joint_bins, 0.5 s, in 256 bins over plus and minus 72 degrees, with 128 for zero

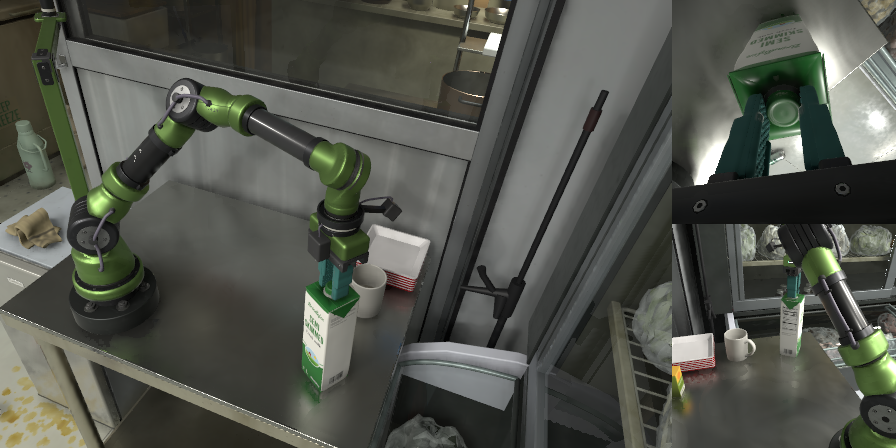R joints 6 39 -63 73 1 105 72, 349 -320 239, 1 0 -100, 18 -98 1, 26. Camera 84 -812 782, 37 71 -60, 91 -41 8

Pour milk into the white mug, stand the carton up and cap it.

123 137 112 129 138 134 175 50
